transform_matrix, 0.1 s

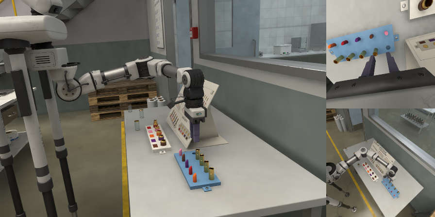R 725 -293 95, -1 0 -100, -1 100 0, 32. Base. Camera 479 -1170 459, 14 95 -26, 98 -17 -7
matrix: -1.000 -0.007 -0.008 0.725 -0.007 1.000 0.004 -0.293 0.008 0.004 -1.000 0.095; gripper: 0.032
base: 0.000 0.000 0.000

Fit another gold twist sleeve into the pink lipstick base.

matrix: -1.000 -0.007 -0.002 0.730 -0.007 1.000 0.000 -0.312 0.002 0.000 -1.000 0.084
